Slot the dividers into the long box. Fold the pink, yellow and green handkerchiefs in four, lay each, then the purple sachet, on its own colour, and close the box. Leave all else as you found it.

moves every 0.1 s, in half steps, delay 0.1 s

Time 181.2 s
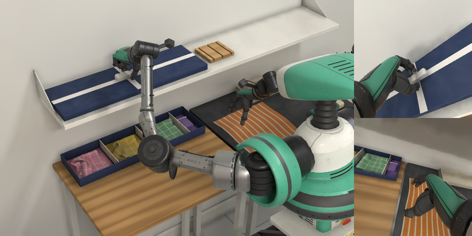C537 R560806656471594481467508594082t515498624i524595625m506595625r490540566l479539560e663734642 L462745635486597521555526420029t515476625i524432625m506431626r490460566l479461559e489750534

Lt500494500i500505500m500501500
Lt500494500i500500499
Li500499500
Lt500495500
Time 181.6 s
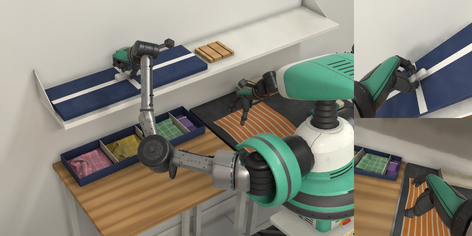C537 R560806656471594481467508594082t515498624i524595625m506595625r490540566l479539560e663734642 L462745636486597521555526420024t515470625i524432625m506432626r490460566l479461559e489750534

Lt500498499i500501500m500502499
Lt500494498i499504499m500505498r500500498l500500499
Lt501493497i499505499m500506498r500500497l501500497
hold
Lr500500497
Lr500500497l501500498
Ll500500498
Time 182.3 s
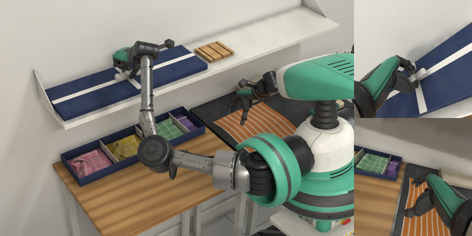C537 R560806656471594481467508594082t515498624i524595625m506595625r490540566l479539560e663734642 L462745636486597521554526420021t515469624i523434625m507433625r490460562l479461556e489750534

Lr500500497l500500498
L500502500l500500498
L500498500
L500492498r500499497l500499498
L502480496
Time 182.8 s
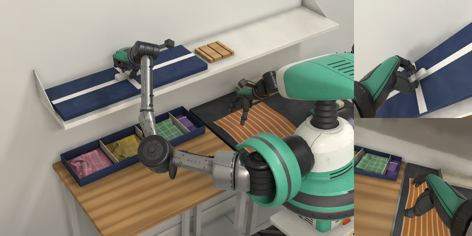C537 R560806656471594481467509594082t515498624i524595625m506595625r490540566l479539560e663734642 L462745636486597521555526420021t515469624i523434625m507433625r490460559l479461553e489750534

L505468490
L514464479t500493499i500502500m499503499r499499499l500499499
L525466464t499494499r499498500
L536474445
